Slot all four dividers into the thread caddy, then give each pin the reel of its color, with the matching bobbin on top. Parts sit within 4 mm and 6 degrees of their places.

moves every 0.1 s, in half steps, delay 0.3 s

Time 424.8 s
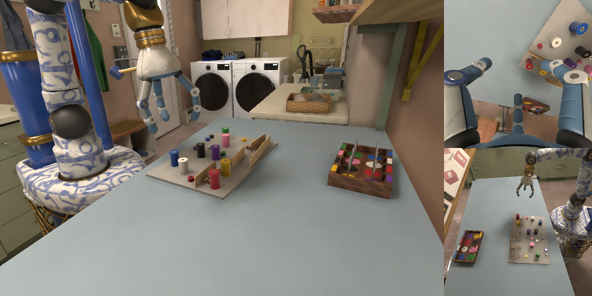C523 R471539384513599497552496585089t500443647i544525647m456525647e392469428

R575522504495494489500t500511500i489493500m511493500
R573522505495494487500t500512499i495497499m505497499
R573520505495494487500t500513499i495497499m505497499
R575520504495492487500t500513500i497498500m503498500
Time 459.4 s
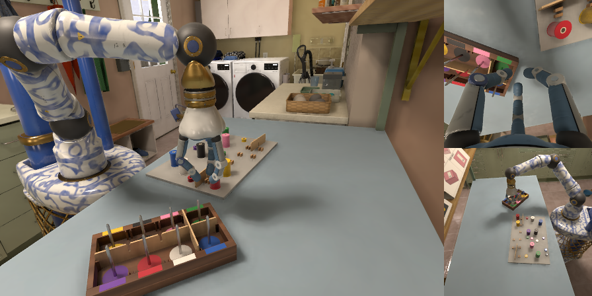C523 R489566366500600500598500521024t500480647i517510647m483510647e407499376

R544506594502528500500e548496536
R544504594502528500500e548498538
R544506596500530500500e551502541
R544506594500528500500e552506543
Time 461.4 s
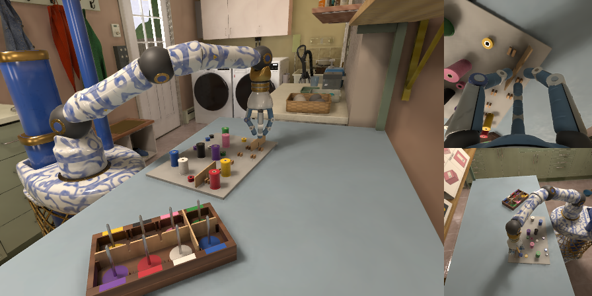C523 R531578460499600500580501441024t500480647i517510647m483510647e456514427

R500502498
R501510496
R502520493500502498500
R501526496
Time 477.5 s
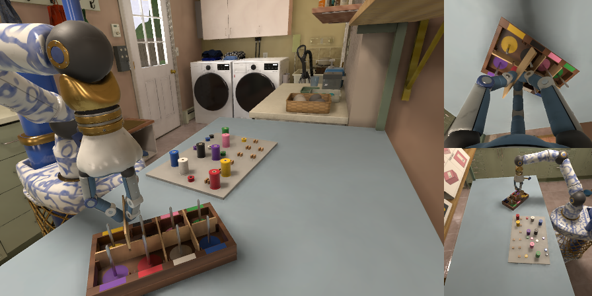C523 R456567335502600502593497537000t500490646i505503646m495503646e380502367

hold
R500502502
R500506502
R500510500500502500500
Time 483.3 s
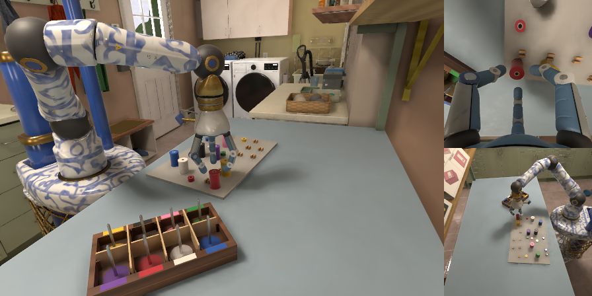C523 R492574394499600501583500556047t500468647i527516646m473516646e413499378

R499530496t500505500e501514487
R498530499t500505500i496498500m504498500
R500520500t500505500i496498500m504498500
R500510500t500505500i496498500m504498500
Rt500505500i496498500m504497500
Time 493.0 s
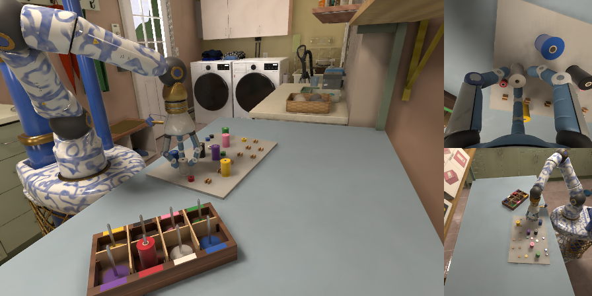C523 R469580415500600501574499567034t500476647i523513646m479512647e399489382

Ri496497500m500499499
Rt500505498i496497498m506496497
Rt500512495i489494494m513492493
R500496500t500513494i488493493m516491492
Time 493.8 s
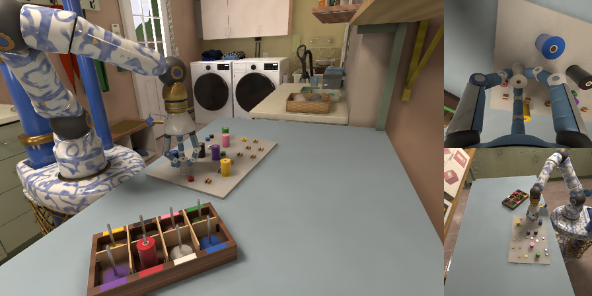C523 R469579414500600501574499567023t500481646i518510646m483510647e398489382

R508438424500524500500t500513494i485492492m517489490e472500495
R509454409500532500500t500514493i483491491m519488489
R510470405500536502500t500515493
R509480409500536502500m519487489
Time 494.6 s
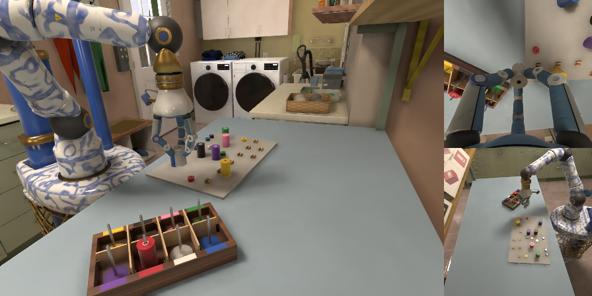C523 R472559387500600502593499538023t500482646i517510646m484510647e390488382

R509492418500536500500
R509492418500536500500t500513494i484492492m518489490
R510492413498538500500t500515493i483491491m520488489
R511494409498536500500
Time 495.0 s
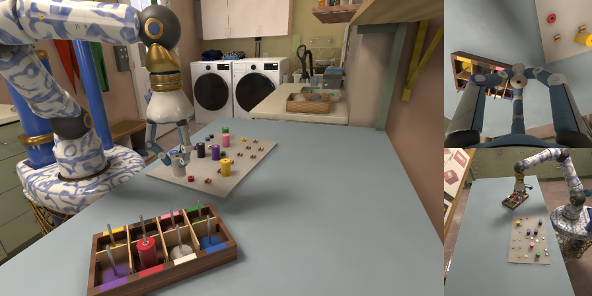C523 R473558369500600503599500511023t500482646i517510646m483510647e392490379

R510498405498534500500
R510506405498532500500
R509516428498522500500e529538476
R505524453498512500500
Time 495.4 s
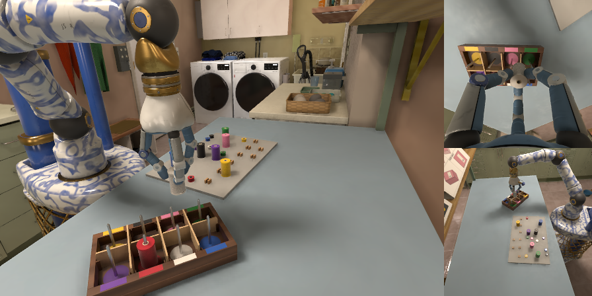C523 R476556350500600503599501484023t500482646i517510646m484510647e397495376

R503516479
R501506494498502499500t500510495i488494494m514490492
hold
hold
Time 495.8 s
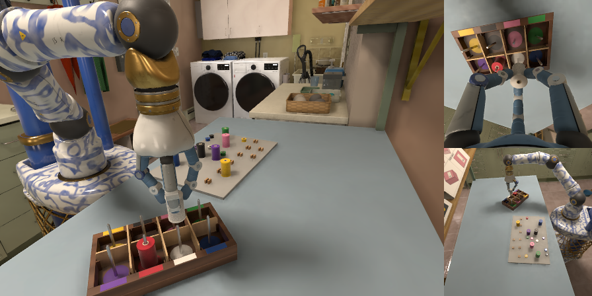C523 R477560336499600503595502469023t500482646i517510646m484510647e404502371

R500504500498500499500
R499508502495500497500
R497514503495500497500
R498522500
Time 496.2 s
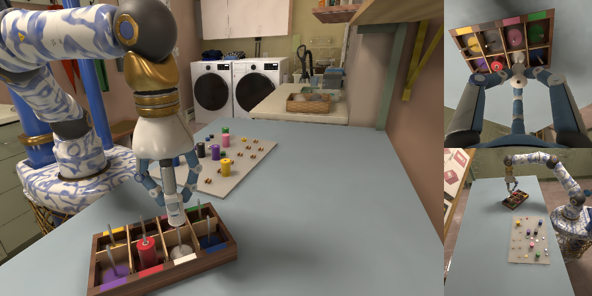C523 R477561335500600502595501469023t500481646i517510646m483510647e404502371

R500530500
R500538500
R498540500
R500540500
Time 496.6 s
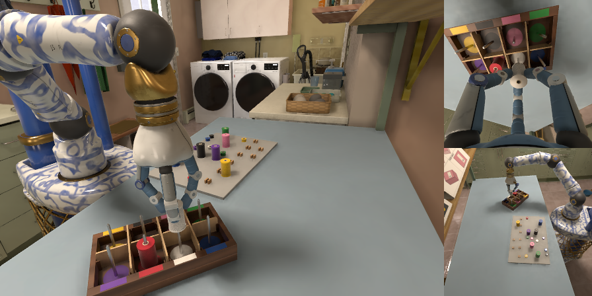C523 R477565336502600499595498469023t500481646i517510646m483510647e401502371

R500540500
R500538500
R500526500e496512491
R500514500
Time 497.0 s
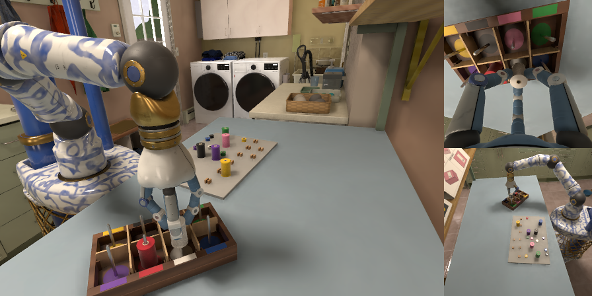C523 R477574336501600499595498469023t500481646i517510646m483510647e401503369

R500506500
hold
hold
hold
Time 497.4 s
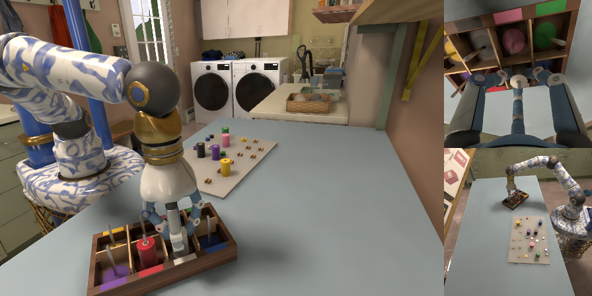C523 R477579335502600499595498469023t500481646i517510646m483510647e400506367

Rt500505498i494497497m507495497
R500500500t500501500i499500500m501500500
Rt500499500i501500500m499500500
Rt500498500i501501500m499501500
Rt500498500i502501500m498501500
R498498500t500497500i502501500
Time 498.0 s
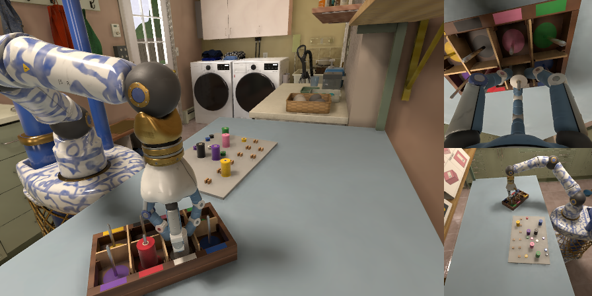C523 R477579336502600499595498469024t500481646i518511646m483510647e401506367

R498478500t500491500i509505500m492505499
R501456506500498500500t500490500i510505500
R511446530500490500500t500493500i507504500
R521448559500482500500i502501500
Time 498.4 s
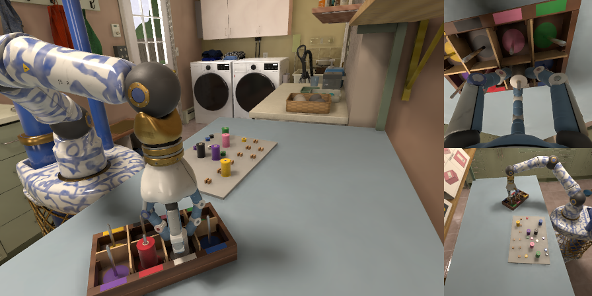C523 R477579336502600499595498469028t500479647i519511646m481511647e400506367

R526460580500474500500e505476521
R528478590500466502500e509482518
R528490588500462502500e512486516
R527494584500462502500e514490513
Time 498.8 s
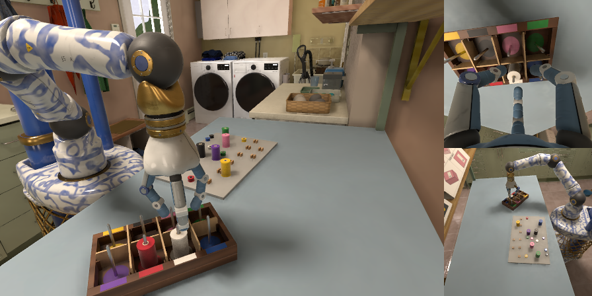C523 R479568342502600499597498475047t500469647i528516646m474516646e401501371

R524496581500462502500e515494511
R525498576500464502500
R524498574502464500500
R525498576502462500500
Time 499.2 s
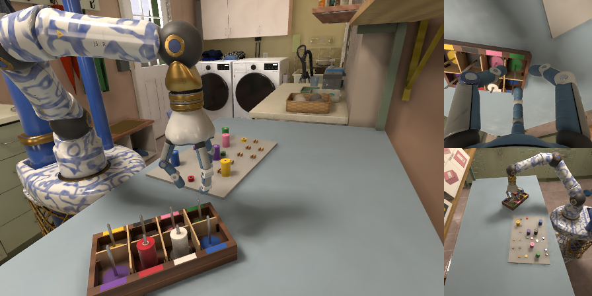C523 R485565361501600499600499502046t500469647i527516646m473516646e403497375

R523500577500462502500
R525500578500462502500e531506509
R526504582502462500500e533510508
R527510586502464500500e538510511
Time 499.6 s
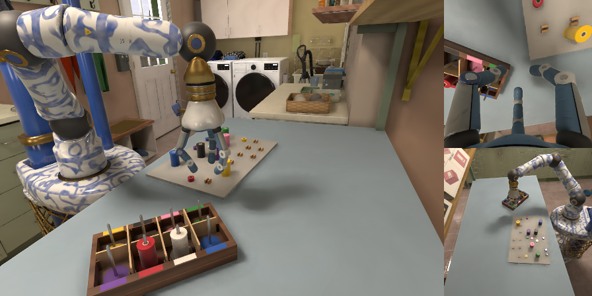C523 R489565376501600500597499526046t500469647i527516646m473516646e407496378

R530518589502466500500e545512516
R529528586500470500500e547516515
R520538563500480500500
R511540534502488500500
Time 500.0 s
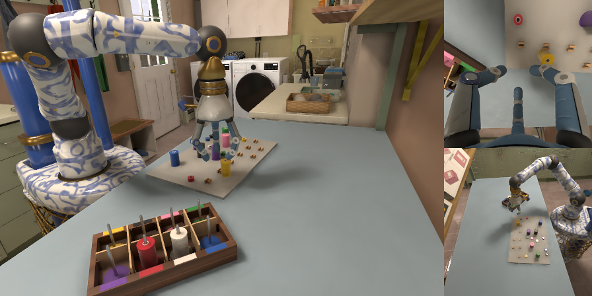C523 R495566395500600500584500555046t500469647i527516646m473516646e415497380

R503524514
hold
hold
R500500498
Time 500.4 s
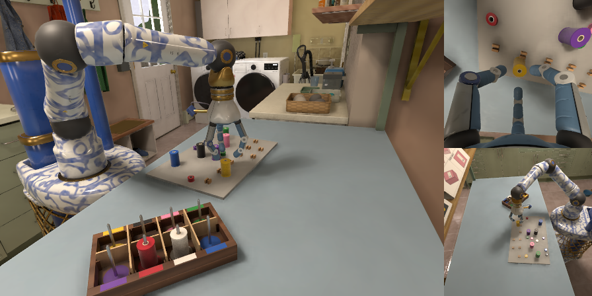C523 R500573409500600500574500568046t500469647i527516646m473516646e423501383

hold
hold
R498516499t500505500i497498500m504497500
R498532499
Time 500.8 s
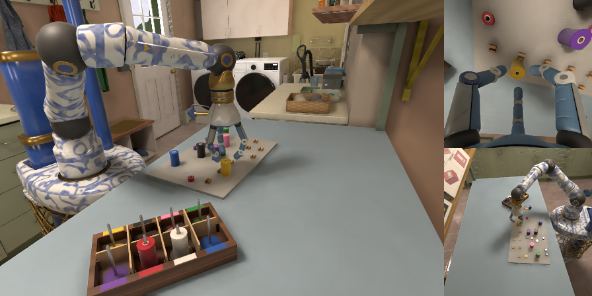C523 R500574410500600501573500568046t500469647i527516646m473516646e423501383

R500530500t500505500i497498500
R500520500t500505500i496498500m504498500
R500510500t500505500m504498500
Rt500505500i497498500m504498500
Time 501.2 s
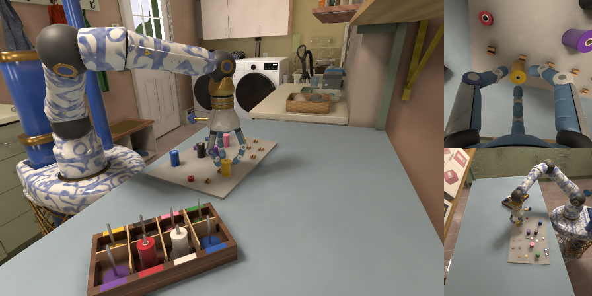C523 R499579410500600501573500568039t500473647i525514646m476514646e423502382

Rt500505500i497498500m504498500
Rt500505500i497498500m504498500
Rt500505500i497498500m504498500
Rt500503500i496498500m504497500
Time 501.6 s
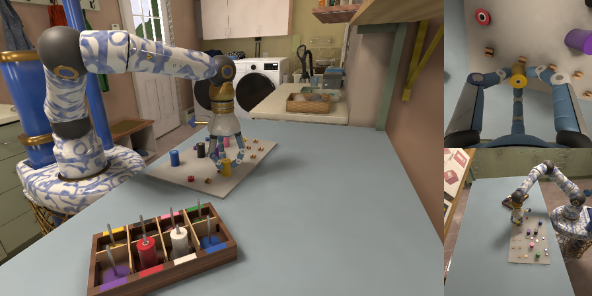C523 R500581410500600501573500568030t500479647i521512646m480512646e424503382

Rt500505498i494497498m506496497
Rt500510494i487493493m513492492
R500496500t500515491i481489489m519489488
R498478500
R495454495500502500500t500514493m517491490
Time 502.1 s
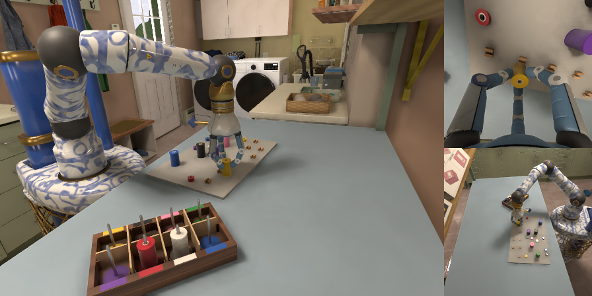C523 R499580410500600501573500568025t500482647i520511647m483510647e424503382

R483436480500506500500t500513494m517491491e473478500
R467430459499512502500
R454440437498518500500
R443456427500524500500
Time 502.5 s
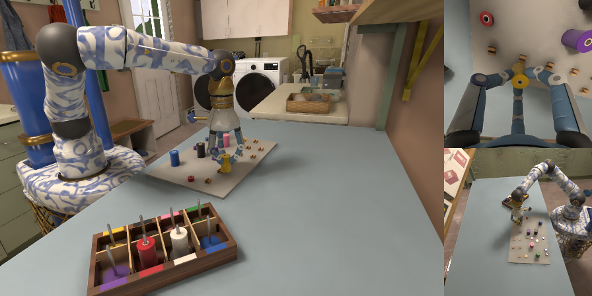C523 R499575409500600501574499568022t500484645i519511646m484509646e422501382

R437472421500530502500e429478487
R437480419499532502500e431484488
R436486417499536502500e432486492
R437488419500536500500
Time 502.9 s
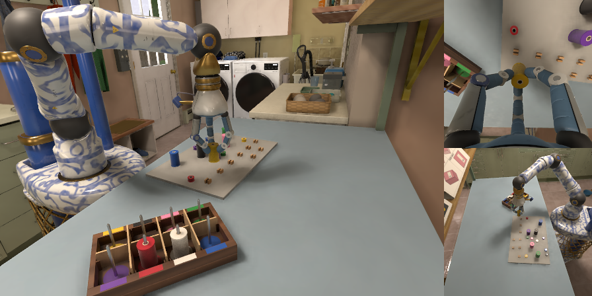C523 R490563397501600500582499557022t500484646i519511646m484509646e409494381

R436490417500536500500
R437490419499536502500
R437490419499538502500e451494502
R436488417498538500500e453498501
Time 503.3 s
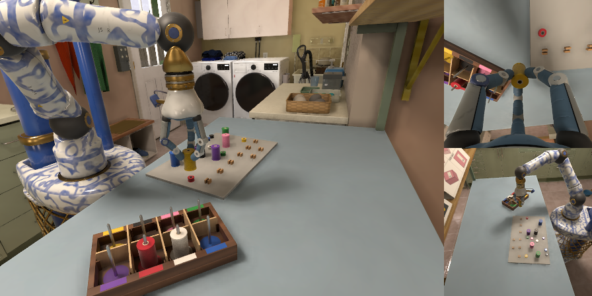C523 R476559379500600500594500535022t500484646i519511646m484509646e394491379

R436490417498534500500e457498502
R436494417498532500500e463500501
R439500418498530500500e466504496
R442506424498526500500e471508493
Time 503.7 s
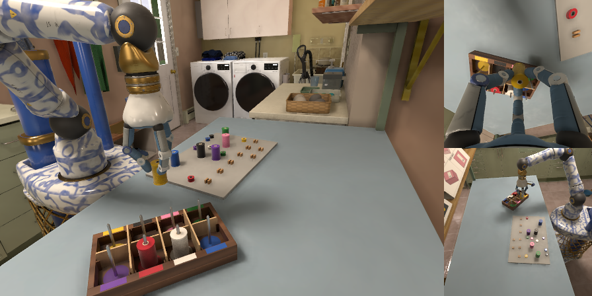C523 R463557361500600500600500508022t500484646i519511646m484509646e383489379

R455516441498518500500
R470524462500510500500
R487516482
R497506495
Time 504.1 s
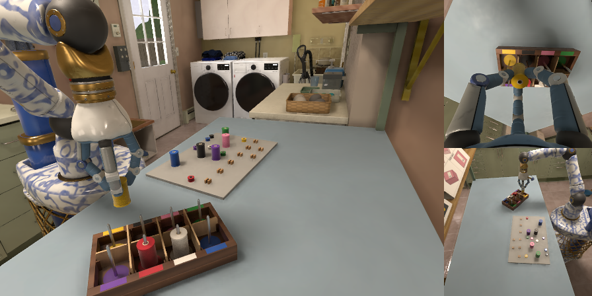C523 R449557343500600499599500485022t500484646i519511646m484509646e375490378

R500500502498500500500
hold
hold
R500502498501500498500
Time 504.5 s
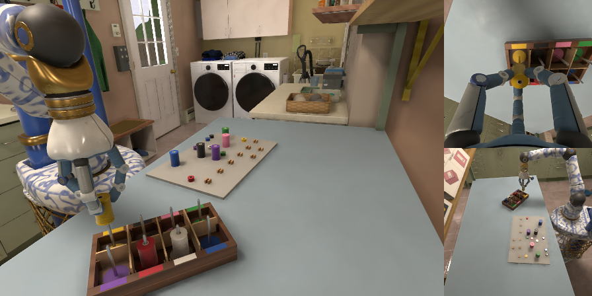C523 R445560337500600499598500481022t500484646i519511646m484509646e373492377

R500508498502500493500
R500516498
R500522500
R500530500
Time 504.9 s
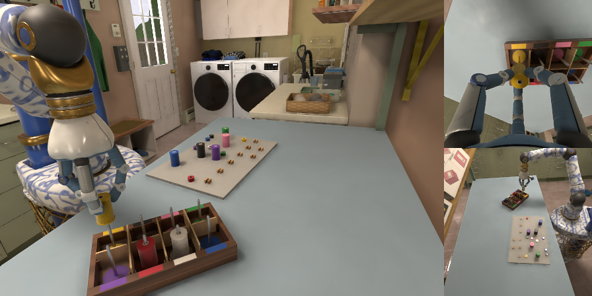C523 R445560338500600499598499481022t500484646i519511646m484509646e373491377

R500538500m517492491
R500542500
R500542500e494516485
R500540500
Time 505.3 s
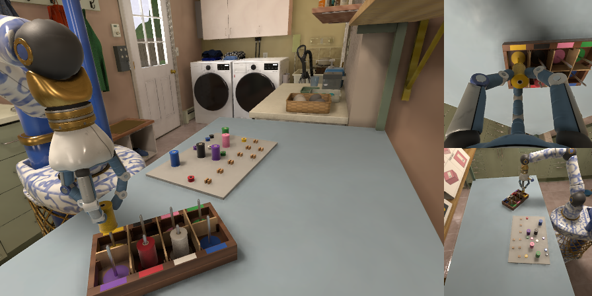C523 R445565337503600500598497480022t500484646i519511646m484509646e372493376

R500536500
R500526502
R498514500
hold
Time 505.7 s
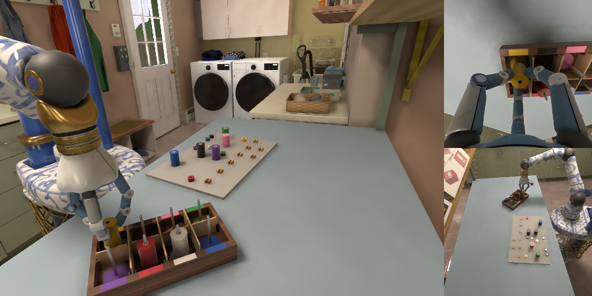C523 R445574337503600500598497480022t500484646i519510646m484510646e371496373

hold
hold
R500502500t500506497i490494495m509496496
Rt500501500i499500500m501500500
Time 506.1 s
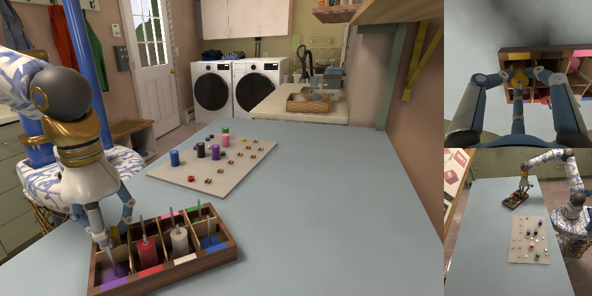C523 R445578337503600500598497480022t500484646i519510646m484510646e371497372

Rt500499500i501500500m499500500
Rt500499500i501501500m498501500
Rt500498500i501501500
R500496500t500497500i502501500m497502500
R500478500t500489500i508505500m491505501
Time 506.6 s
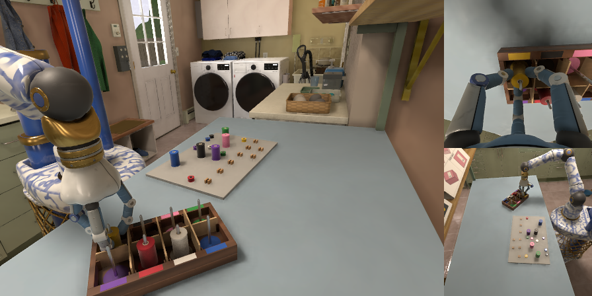C523 R445579337503600499598497480025t500482646i520511646m483510646e371497372

R501458504t500489500m489506501
R505442521500494500500i505503500m493504500
R509438545500488500500i501501500e495474528
R512450573500482500500i499500500e492472533
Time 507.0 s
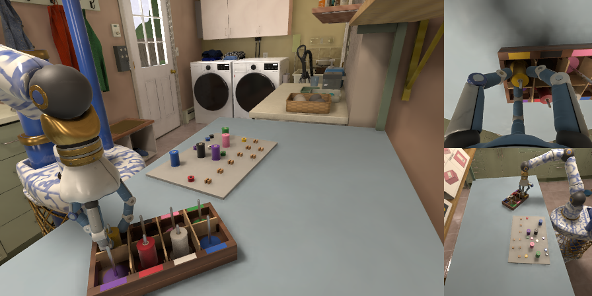C523 R445577337503600500598497480032t500478646i523513646m480512646e371496373

R515470593500474502500t500499500e494472532
R516488599500468502500e496476528
R516498601500466502500e499482521
R514504600502464501500
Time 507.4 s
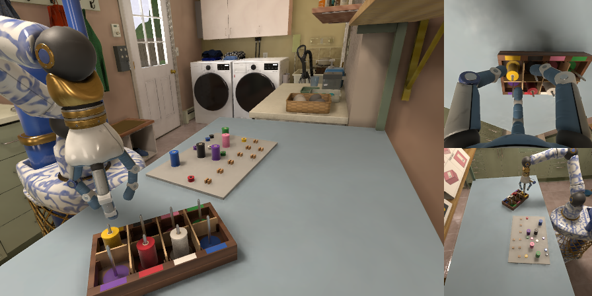C523 R447565347504600499599496489047t500470646i528516646m473516646e370490379

R516506597502464501500
R516508591502464501500
R514508591502464501500
R514506589502462501500
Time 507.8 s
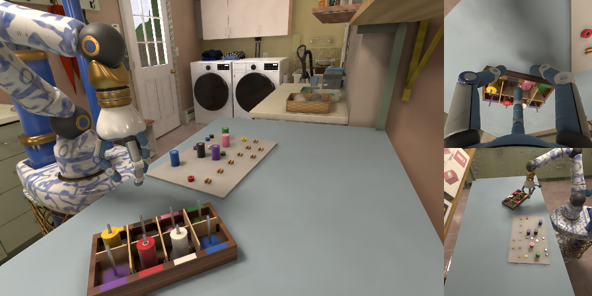C523 R450563366503600499599498510047t500469646i527516646m473516646e370486384

R513506587500464500500e520500497
R516506591500464500500
R517508593502464501500
R516510599502464501500
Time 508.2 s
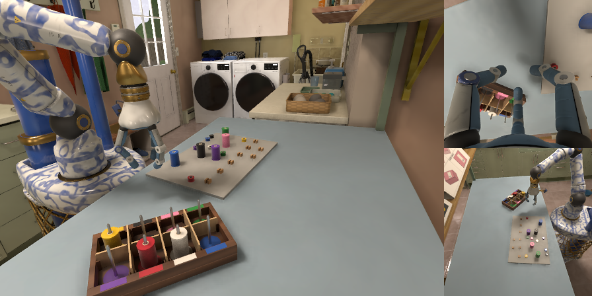C523 R453564388501600500592499540047t500469646i527516646m473516646e373484386

R516512599502466501500
R516518597502470500500
R516524589502474500500
R510528567502482500500
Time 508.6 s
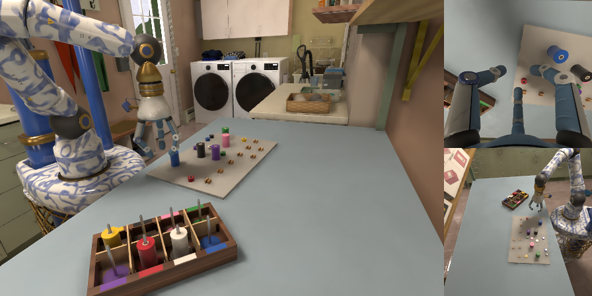C523 R457566409501600500578499563047t500469646i527516646m473516646e380483387

R506528542502490500500
R502518518
hold
hold
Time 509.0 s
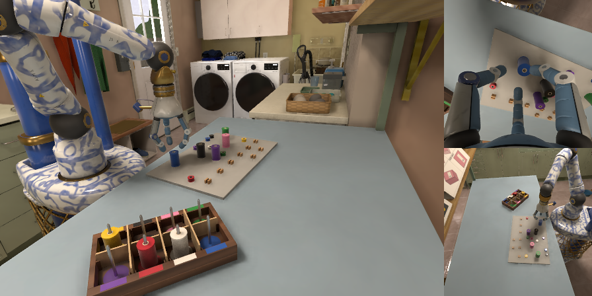C523 R459571428500600500564500577047t500469646i527516646m473516646e392481391

hold
R501516498t500504500i496498500m503498500
R501530498
R500528498t500504500i496498500
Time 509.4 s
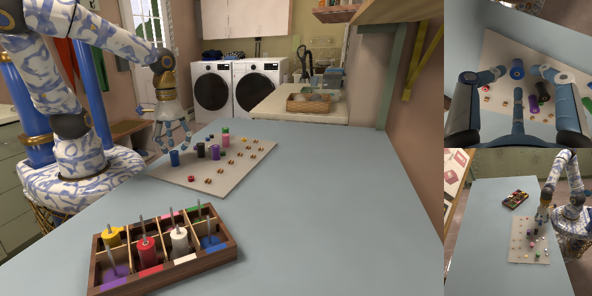C523 R460574430501600501563499578047t500469646i527516646m473516646e394481392

R498518499t500504500i496498500m503498500
R500510500t500504500i496498500m503498500
Rt500504500i496497500e504506493
R500500500t500504500i496497500m503498500
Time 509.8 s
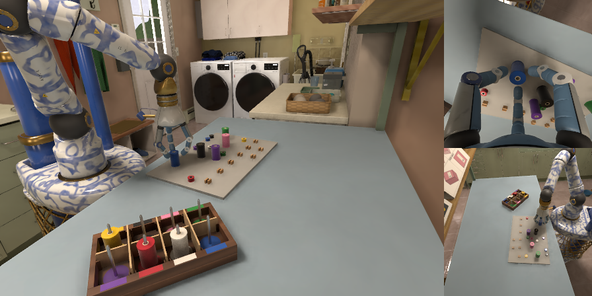C523 R460578430500600501563499578041t500472646i524514646m475515646e396481392

Rt500504500i496497500m503498500
Rt500504500i496498500
Rt500504500i496498500m503498500
Rt500499500i500500499m503498501
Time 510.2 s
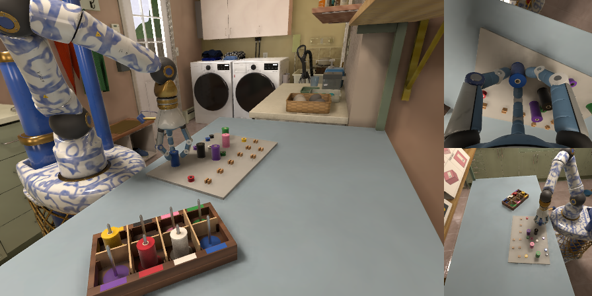C523 R460580430501600501563499578031t500477646i520511646m478513646e397482391

Rt500501500i499499499m499500500
R500496500t500506497i492494496m506496497
R500476498t500512495i485491493m512493493
R502454493500502502500m513493494
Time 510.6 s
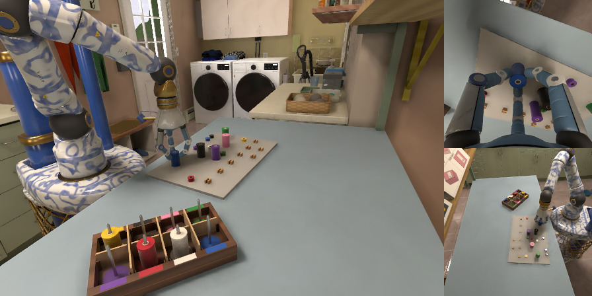C523 R460580430501600501563499578026t500480647i517511647m481511647e396482391

R510438475500508502500t500511495i486491493m513493494
R519430450500516500500t500513495i485490492m514493493
R524442428500524500500t500514494i483489491m516492492
R528456413500532500500t500515493i482488490m517491491
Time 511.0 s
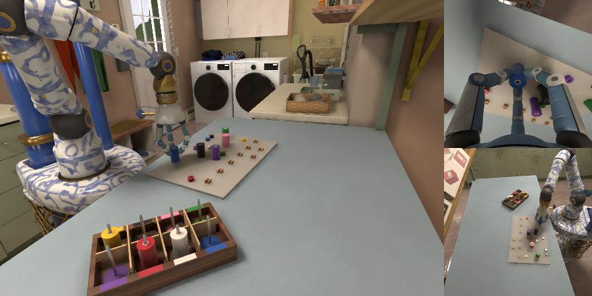C523 R460576429501600501563499578024t500480646i516510646m482510646e394482391

R530472410500536500500
R529482415498538500500
R528488421498538500500
R527492423498538500500e512508491
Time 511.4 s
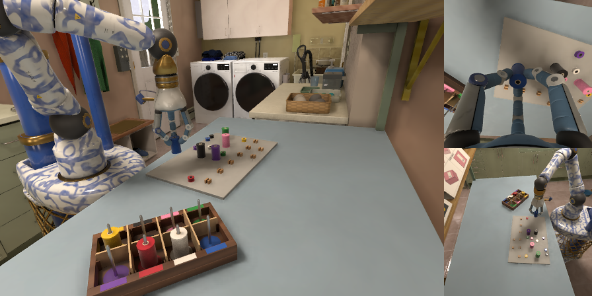C523 R465562415500600502576499565023t500481646i516510646m482510645e389482389

R523492426498538499500e514510488
R523492426498538499500
R524492430500538500500
R524494430500538500500
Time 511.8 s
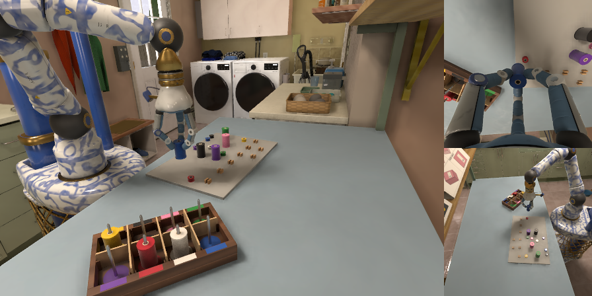C523 R471559397500600502591500542023t500481646i516510646m482510645e391483388

R523494426498538500500
R524492428498536499500t500513494i484489491m515492492
R525492426498538499500t500514493i483487489m517491491
R527492423498538499500t500512494i485489491m514492493e532526478
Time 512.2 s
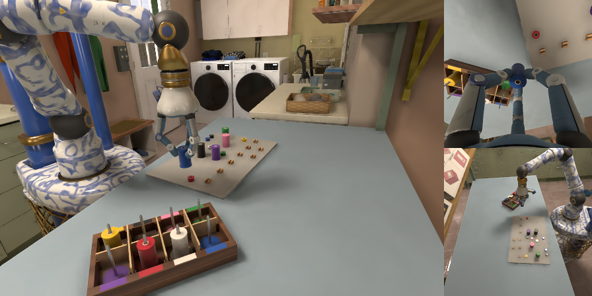C523 R476558382500600502599500514023t500481646i516510646m482510645e395485385

R528492419498538500500t500514493i484488490m516491492
R529496415500536500500i482488489m516490491
R530500410500536498500
R530506410498532499500
